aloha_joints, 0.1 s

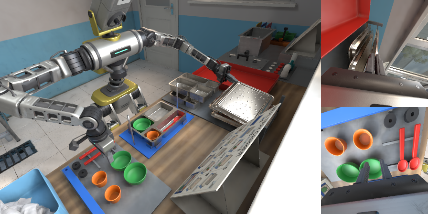R joints 108 71 -125 117 -93 71 -47, 368 -320 885, 0 0 -100, -100 -3 0, 30. L joints -10 71 -10 83 11 25 -35, 510 474 916, 94 -31 -15, 14 -5 99, 4. Torso joints 410. Base. Camera 842 -453 1448, -58 54 -61, 72 69 -7
[-0.180, 1.232, -0.168, 1.448, 0.192, 0.434, -0.608, 0.04, 1.884, 1.240, -2.183, 2.043, -1.626, 1.242, -0.824, 0.28, 0.410, 0.000, 0.000, 0.000]

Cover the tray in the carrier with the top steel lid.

[-0.384, 1.281, 0.024, 1.515, 0.263, 0.443, -0.625, 0.00, 1.884, 1.240, -2.183, 2.044, -1.626, 1.242, -0.823, 0.28, 0.410, 0.000, 0.000, 0.000]
